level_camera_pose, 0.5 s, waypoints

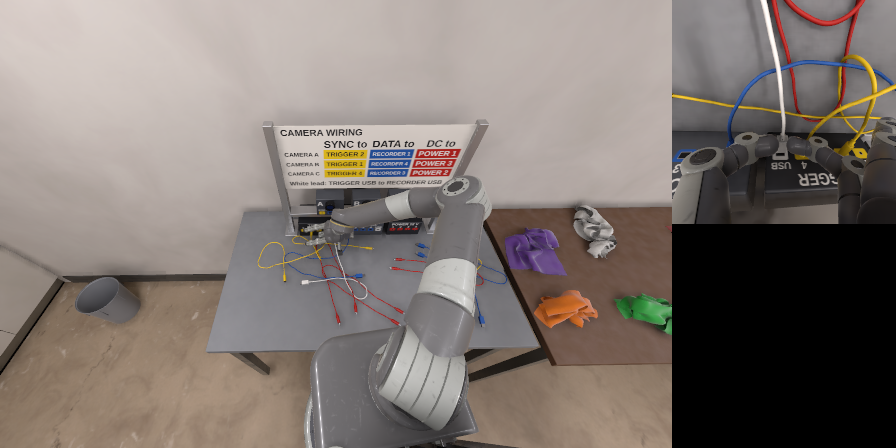R -9 940 664, -12 91 39, -99 -9 -9, 8, tips 0 -18 158, 30 119 162, 0 13 160, -30 126 155. Base. Camera 990, 0 79 62, 100 0 0
R498735416488591539401491491008t500500500i500500500m500500500r500500500 B500500500

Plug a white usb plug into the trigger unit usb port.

R498735419487591539401490490000t500518488i500503498m500473481r500500501
